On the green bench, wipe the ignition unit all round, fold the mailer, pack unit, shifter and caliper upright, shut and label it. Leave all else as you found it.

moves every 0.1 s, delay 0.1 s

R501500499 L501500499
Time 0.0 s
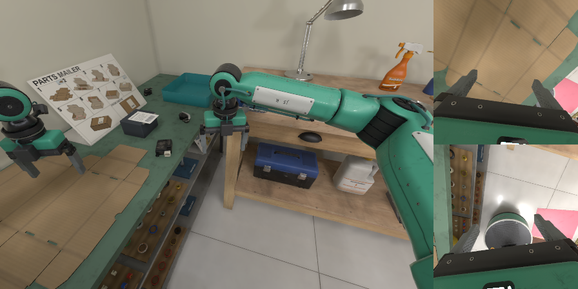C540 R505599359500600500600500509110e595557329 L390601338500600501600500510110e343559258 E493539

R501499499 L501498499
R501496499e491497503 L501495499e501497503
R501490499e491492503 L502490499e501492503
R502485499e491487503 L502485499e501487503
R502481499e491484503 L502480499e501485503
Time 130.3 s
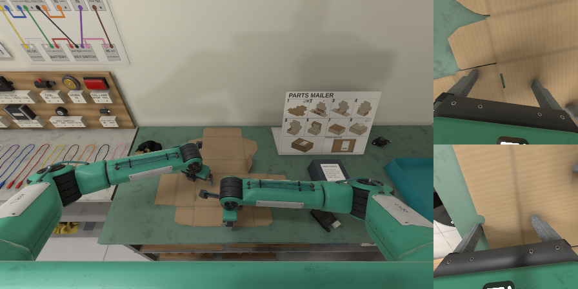C550 R509686313500600504504496600100e601623298 L478686352505599514592501460107e393614308 E500550

hold
R500501504502500500500
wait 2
R501501505
R501499506
R501496506
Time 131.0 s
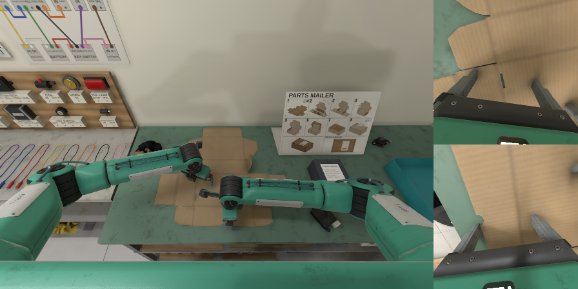C550 R509686314500600504504496600101e601623298 L478686353505599514592501460107e393615308 E500550

R501491507
R500487508
R500484509502500500497
R500481511
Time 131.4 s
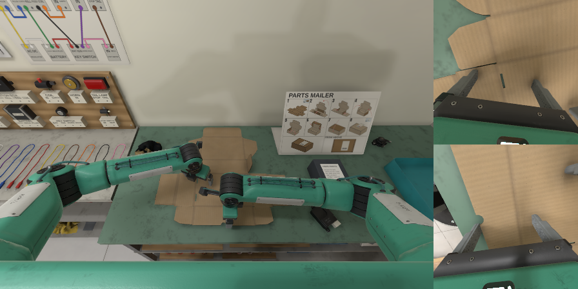C550 R509682314500600504503496600100e601621300 L478686353505599514592501460107e393615308 E500550

R501478514502501500477
R506477517
R512480524502501500480 L496522494
R517486523
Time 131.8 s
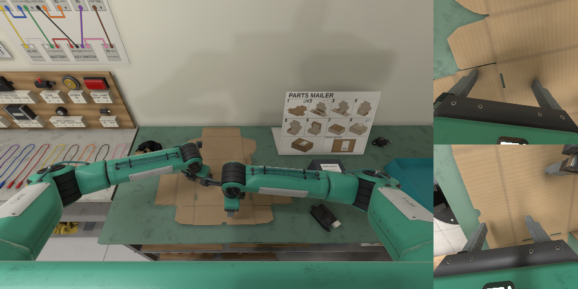C550 R512673320500600504504496600059e604617302 L478686352505599514592501461107e393614307 E500550

R521490529501500500476
R521500531
R519509530
R512516525
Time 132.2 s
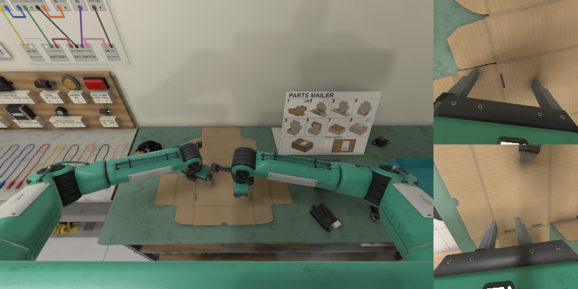C550 R521673333500600505504495600035e609612301 L478686352505599514592501461107e392614308 E500550

R505519522
R500519516
R500516510
hold
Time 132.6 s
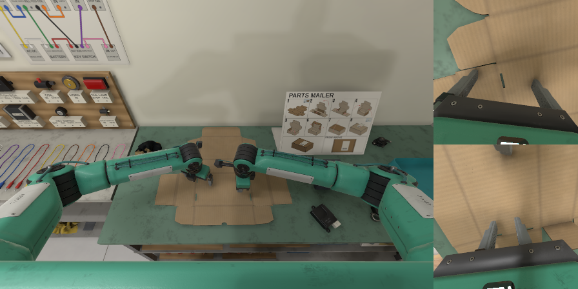C550 R522680339500600505504495600035e608614301 L478686352505599514592501461107e392614307 E500550

R499498498500500500504
R499482485
R499470472500500500538e511491499
R499477460e511496495
